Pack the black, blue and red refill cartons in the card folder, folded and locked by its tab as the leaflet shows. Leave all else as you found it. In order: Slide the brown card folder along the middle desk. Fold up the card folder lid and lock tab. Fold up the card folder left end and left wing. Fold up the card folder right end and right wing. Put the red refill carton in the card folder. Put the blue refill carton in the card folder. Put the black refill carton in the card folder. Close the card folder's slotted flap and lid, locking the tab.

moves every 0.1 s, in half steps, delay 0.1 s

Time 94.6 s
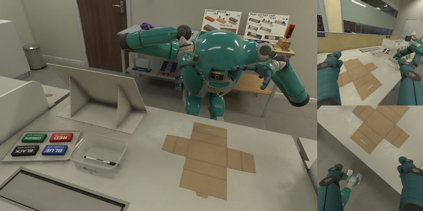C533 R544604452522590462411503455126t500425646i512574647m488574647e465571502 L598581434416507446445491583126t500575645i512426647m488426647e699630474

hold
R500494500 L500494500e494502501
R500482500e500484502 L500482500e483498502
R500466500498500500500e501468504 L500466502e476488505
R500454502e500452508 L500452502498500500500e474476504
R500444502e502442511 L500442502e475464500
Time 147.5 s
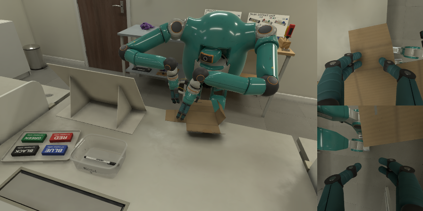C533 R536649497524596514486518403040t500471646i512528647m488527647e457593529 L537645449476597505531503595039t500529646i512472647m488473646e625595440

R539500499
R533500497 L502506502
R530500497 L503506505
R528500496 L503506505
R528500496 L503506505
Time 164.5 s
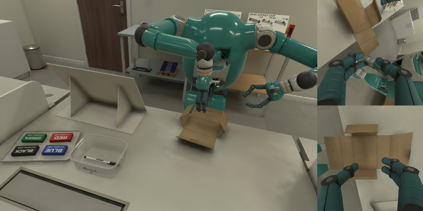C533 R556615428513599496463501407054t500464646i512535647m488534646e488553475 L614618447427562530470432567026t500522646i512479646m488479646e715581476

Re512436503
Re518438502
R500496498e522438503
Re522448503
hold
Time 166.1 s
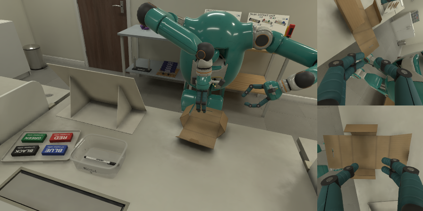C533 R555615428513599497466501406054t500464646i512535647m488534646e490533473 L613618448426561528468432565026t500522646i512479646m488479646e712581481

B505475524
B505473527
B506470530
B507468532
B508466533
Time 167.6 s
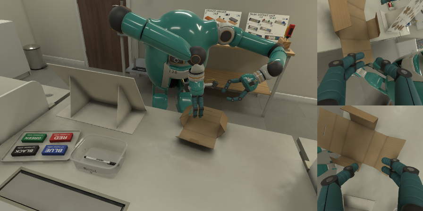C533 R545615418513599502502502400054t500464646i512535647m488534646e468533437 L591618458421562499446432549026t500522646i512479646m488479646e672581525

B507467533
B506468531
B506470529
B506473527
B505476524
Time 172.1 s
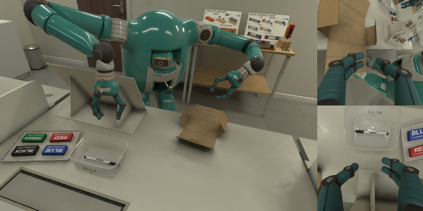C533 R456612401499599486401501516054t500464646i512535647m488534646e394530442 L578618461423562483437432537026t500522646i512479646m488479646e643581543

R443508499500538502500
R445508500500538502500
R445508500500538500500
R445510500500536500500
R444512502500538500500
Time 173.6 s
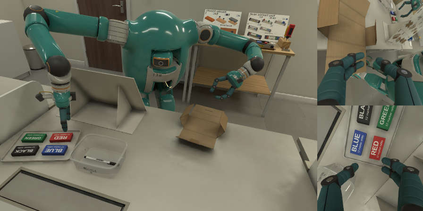C533 R412624401487599495466500594054t500464646i512535647m488534646e380539462 L578618461423562483437432537026t500522646i512479646m488479646e643581543

R451526501500534500500
R469516499500522500500
R490506500
hold
hold
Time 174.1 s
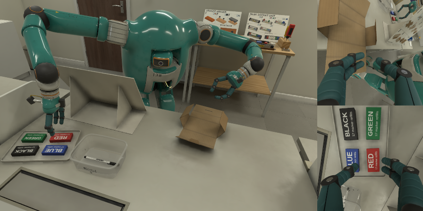C533 R402629402487599498490500599054t500464646i512535647m488534646e379539463 L578618461423562483437432537026t500522646i512479646m488479646e643581543

hold
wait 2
R503526505
R506552510500498500500
R504558511
R502550509
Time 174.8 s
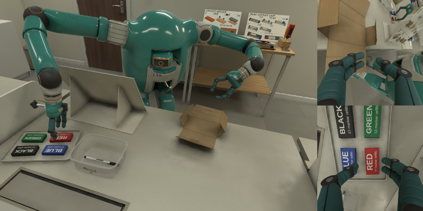C533 R403636403486599499489500599054t500464646i512535647m488535646e380539461 L578618461423562483437432537026t500522646i512479646m488479646e643581543

R503540505
R502530502
R500514500
hold
R500500500
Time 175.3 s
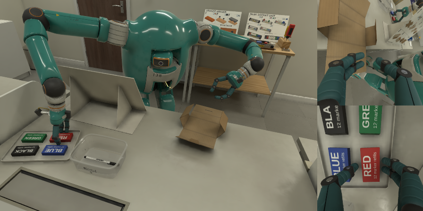C533 R403644404487599498489500599054t500464646i512535647m488535646e382539456 L578618461423562483437432537026t500522646i512479646m488479646e643581543

Rt500509500i500492500m500492500
Rt500512500i500488500m500488500
Rt500512500i500488500m500488500
Rt500503499i500498500m500499500
Rt500506498i500497499m500498499
Rt500510496i500494497m500495498
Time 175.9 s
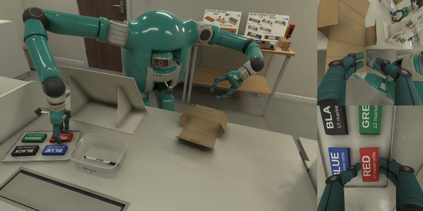C533 R403644404487599498489500599039t500472646i512528647m488528647e382539456 L578618461423562483437432537026t500522646i512479646m488479646e643581543

R500488500t500511496i500492497m500493498
R500464500t500511497i500490498m500491498
R500440500
R500426500
R502438502
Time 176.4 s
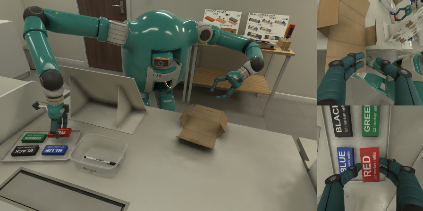C533 R403635404486599498489500599037t500473645i512527647m488527646e380539461 L578618461423562483437432537026t500522646i512479646m488479646e643581543

R500468500
hold
hold
hold
hold
R537472492500502500500
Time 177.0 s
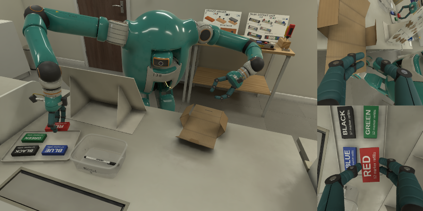C533 R403629404486599498489500599037t500473645i512527647m488527646e379539465 L578618461423562483437432537026t500522646i512479646m488479646e643581543

R573442484500506500500
R590432482500510500500
R594440485502510500500
R597448487502510498500
R601454490500510498500
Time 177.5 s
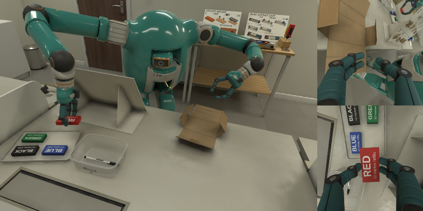C533 R420616401486599499494500600037t500473645i512527647m488527646e383537457 L578618461423562483437432537026t500522646i512479646m488479646e643581543

R604460493500510500500
R605468497500510500500
R607476500500510500500
R608482502502510498500
R612490505500510498500e574482437
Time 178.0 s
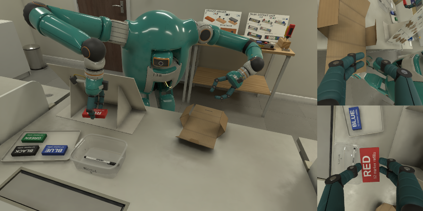C533 R448606400486599500504501600037t500473645i512527647m488527646e395533440 L578618461423562483437432537026t500522646i512479646m488479646e643581543

R611496509500510500500e579482440
R610500513500510500500e582486445
R609504515500510498500e587488450
R607510516500510498500
R607512518500510498500
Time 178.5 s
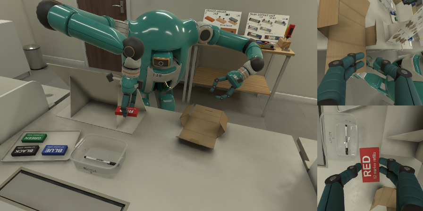C533 R478606402486599502513500599037t500473645i512527647m488527646e417529424 L578618461423562483437432537026t500522646i512479646m488479646e643581543

R606516522500510500500
R607516525500510500500
R607520527500510498500e599502480
R604520528500510498500e600504486
R602520531500508500500
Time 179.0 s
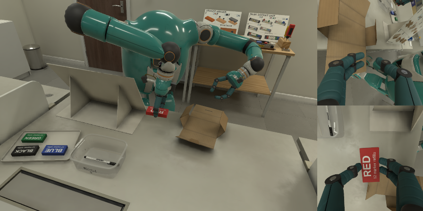C533 R510611409486599504524500597037t500473645i512527647m488527646e449530414 L578618461423562483437432537026t500522646i512479646m488479646e643581543

R603522534498508500500
R603522536498510498500
R600520537500510498500
R599520541500510498500
R599520543500510498500
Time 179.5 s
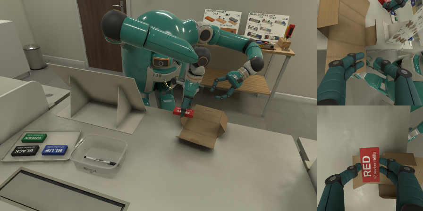C533 R537616419486599505532500595037t500473645i512527647m488527646e476535416 L578618461423562483437432537026t500522646i512479646m488479646e643581543

R597522543500510500500
R587532540498510500500
R557558527
R524584512
R506594501
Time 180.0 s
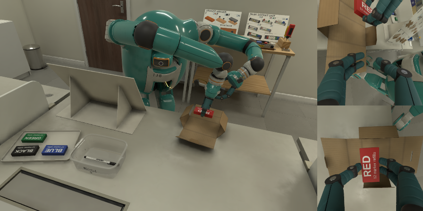C533 R558625429487599505539500592037t500473645i512527647m488527646e494543422 L578618461423562483437432537026t500522646i512479646m488479646e643581543

R500586498
R500562500
R500540500t500508498i500493498m500494498
R498520500t500503500i500498500m500498500
Rt500499500i500501500m500501500
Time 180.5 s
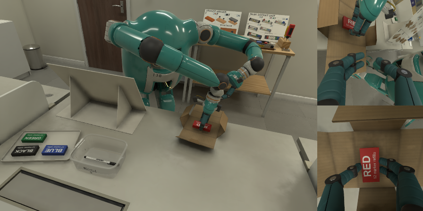C533 R558644429487599505539500592037t500473645i512527647m488527646e498555423 L578618461423562483437432537026t500522646i512479646m488479646e643581543

Rt500498500i500502500m500502500
Rt500497500i500503500m500503500
Rt500496500i500504500m500504500
Rt500494500i500506500m500505500
hold
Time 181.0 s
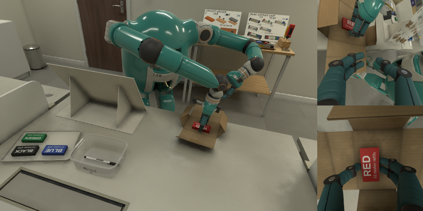C533 R558645429487599505539500592046t500468646i512531647m488531646e497555423 L578618461423562483437432537026t500522646i512479646m488479646e643581543

Rm500503500
hold
R500494500t500499500
R500468500
R500438500
